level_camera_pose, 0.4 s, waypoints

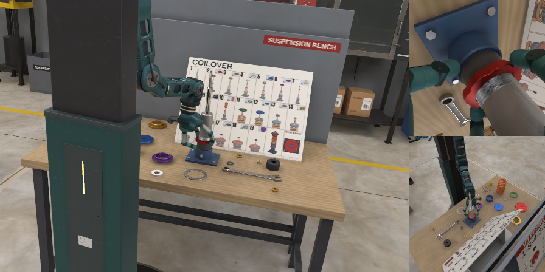R 36 613 1453, 41 86 29, 70 -50 51, 71, tips 0 -30 149, 43 25 152, -44 25 153. Base. Camera 692, 3 37 93, 100 -9 0
R509653613541586529570450551071t500500500i500500500m500500500 B500500500

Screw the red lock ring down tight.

R508653617550586495586450491056i478487496m523487495
